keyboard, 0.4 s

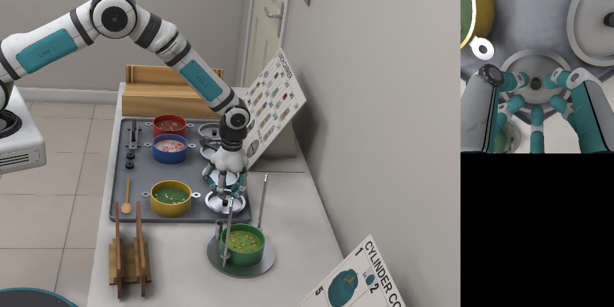R 77 940 1294, 0 100 -1, 100 0 -4, 38, tips 0 -30 146, 25 -8 145, 15 21 145, -15 21 145, -24 -8 145. Base. Camera 997, 5 53 85, 100 -9 0

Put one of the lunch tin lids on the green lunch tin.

> f1 z6 thumb 0 -6 5 index 15 -5 7 middle 9 13 7 ring -8 11 6 little -15 -5 7
